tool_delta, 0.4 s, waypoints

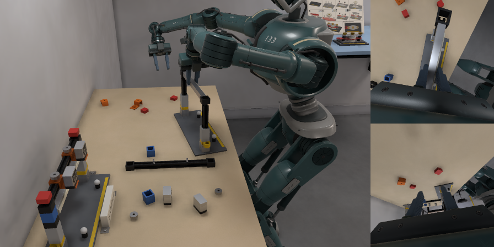R -120 593 1565, 17 76 -63, 96 0 27, 44. L 22 510 1199, -7 96 27, 97 0 26, 21. Base. Camera 734, -1 51 86, 100 1 0

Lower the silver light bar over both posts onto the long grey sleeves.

R500500500 L499501505500500500479
